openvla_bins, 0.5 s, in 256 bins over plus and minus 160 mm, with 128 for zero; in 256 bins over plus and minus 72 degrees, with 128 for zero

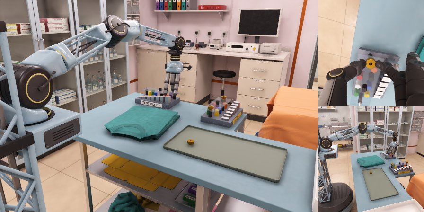R 99 -108 1581, 0 95 31, -33 29 -90, 22, tips 0 -25 176, 30 103 174, 0 21 178, -30 94 177. Base. Camera 537, 0 -94 -34

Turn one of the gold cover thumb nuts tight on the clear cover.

128 128 128 128 142 133 42 128 116 132 128 123 132 128 146 135 128 128 128 128 128 128
